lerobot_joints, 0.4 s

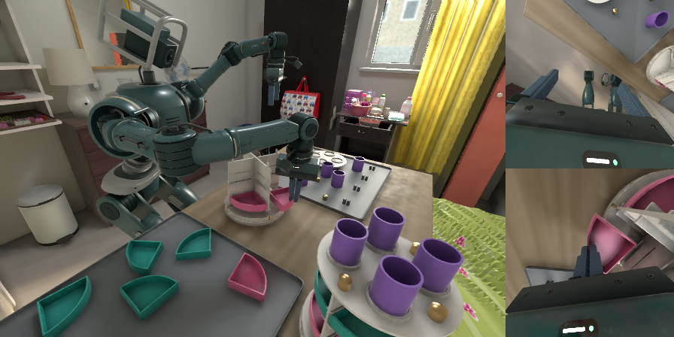R joints 96 37 -91 75 -87 94 -42, 557 -232 869, 0 -1 -100, -98 18 0, 3. L joints 137 31 -115 84 -52 96 39, 460 170 1067, 0 0 -100, -12 -99 0, 110. Torso joints 260. Base. Camera 515 -791 1240, -13 88 -46, 99 15 2
{"right_j1.pos": 95.5, "right_j2.pos": 36.7, "right_j3.pos": -91.3, "right_j4.pos": 74.6, "right_j5.pos": -86.7, "right_j6.pos": 93.7, "right_j7.pos": -41.5, "right_grip.pos": 3, "left_j1.pos": 136.8, "left_j2.pos": 31.2, "left_j3.pos": -115.2, "left_j4.pos": 84.3, "left_j5.pos": -51.6, "left_j6.pos": 96.4, "left_j7.pos": 39.5, "left_grip.pos": 100, "t1.pos": 259.9, "forward.pos": 0.0, "left.pos": 0.0, "turn_left.pos": 0.0}

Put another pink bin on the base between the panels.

{"right_j1.pos": 95.1, "right_j2.pos": 38.1, "right_j3.pos": -91.0, "right_j4.pos": 79.5, "right_j5.pos": -86.4, "right_j6.pos": 93.4, "right_j7.pos": -38.6, "right_grip.pos": 0, "left_j1.pos": 136.8, "left_j2.pos": 31.2, "left_j3.pos": -115.2, "left_j4.pos": 84.3, "left_j5.pos": -51.6, "left_j6.pos": 96.4, "left_j7.pos": 39.5, "left_grip.pos": 100, "t1.pos": 259.7, "forward.pos": 0.0, "left.pos": 0.1, "turn_left.pos": 0.0}
